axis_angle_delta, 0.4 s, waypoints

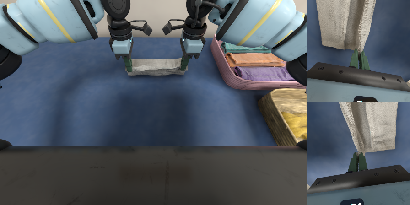R 558 -124 65, -8 1 -100, 100 0 -8, 4. L 553 102 65, -8 -1 -100, -100 0 8, 6. Base. Head 0 61. Camera 214 0 373, 48 0 -88, 0 -100 0

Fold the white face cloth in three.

right position: 2.2 0.0 0.8; rotation: -0.11 0.99 0.01 2.3; gripper: 0.6
left position: 2.2 0.1 0.8; rotation: 0.07 1.00 0.01 2.0; gripper: 0.7
base: 0.0 0.0 0.0
